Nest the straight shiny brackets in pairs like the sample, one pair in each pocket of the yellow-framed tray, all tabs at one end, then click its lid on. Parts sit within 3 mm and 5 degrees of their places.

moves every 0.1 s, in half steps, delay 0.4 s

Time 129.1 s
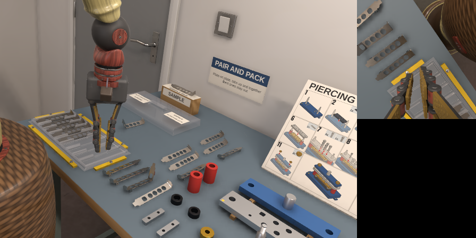C524 R469597420499600501405499469013e430438386

R500496496500496500500
R500496498500500500500
hold
hold
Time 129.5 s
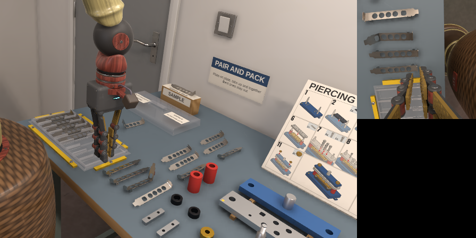C524 R473597412500600501431500427013e430438383

R500516498
R500536498e542514528
R500544498e546522534
R500540498e538522528
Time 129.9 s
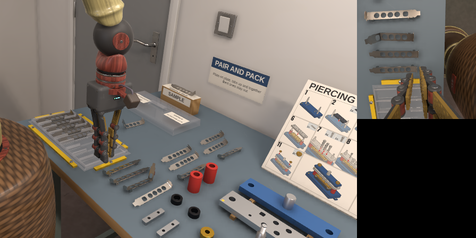C524 R473597411500600500433500426013e430437383

R498530496e526518516
R498514496e516510510
R498504498
hold
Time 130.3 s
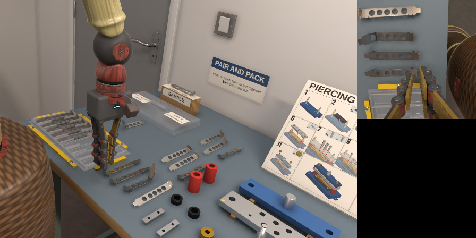C524 R473604411500600500432500426013e437440387

hold
R500498498500500500487
R500498498
hold
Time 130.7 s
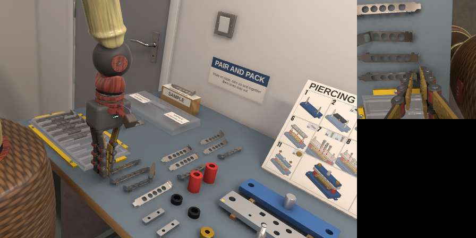C524 R473609411500600500432500426013e440443389

hold
hold
hold
hold
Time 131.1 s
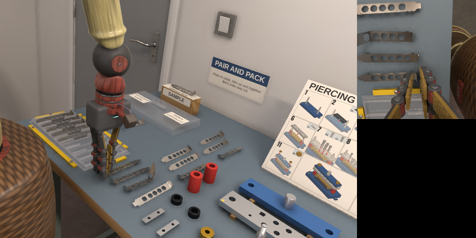C524 R473609411500600500432500426013e441443390

hold
hold
hold
hold
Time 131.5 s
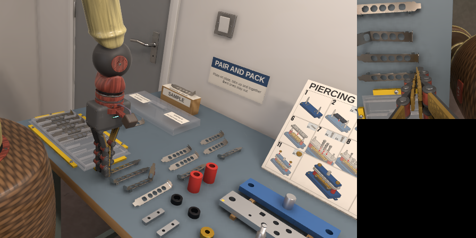C524 R473609411500600500432500426001e441443390

hold
R500482498
R500466500500502500500
R496446504500510500500
R492436510500524500500
R488446528500554500500
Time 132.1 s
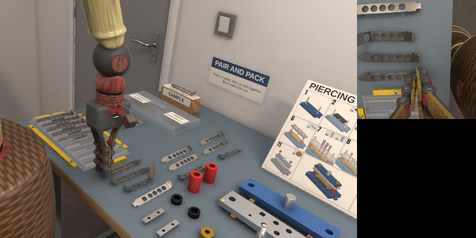C524 R473609411500600500432500426000e441443390

R484468544500580500500
R480486554500594502500
R479496558502600502500
R479498556502602500500
